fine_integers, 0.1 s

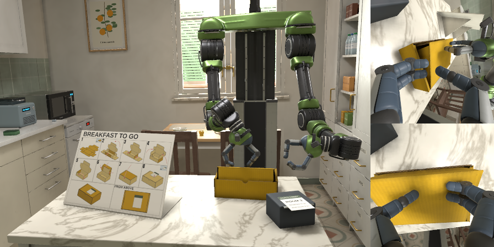R 599 -42 975, 24 0 -97, 0 -100 0, 48, tips 0 -33 129, 12 32 131, -12 32 130. L 584 127 1001, 21 -85 -48, -36 -52 77, 12, tips 0 14 128, 12 -15 130, -12 -16 131. Base. Camera 1839 40 1381, -96 -23 -18, -23 97 -4
59862,-4222,97534,31164,-34,3845,4770,0,-3282,12920,1151,3203,13051,-1152,3194,13042,58402,12674,100073,20818,-2658,4519,1224,0,1414,12778,1151,-1455,12989,-1152,-1586,13092,0,0,0

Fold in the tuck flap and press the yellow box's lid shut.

61663,-4222,96145,31228,-31,3178,4844,0,-3274,13012,1151,3353,13100,-1151,3156,12971,60373,15734,101530,21100,-4397,7221,1276,0,1509,12884,1152,-1457,13090,-1151,-1548,13064,3,-2,0
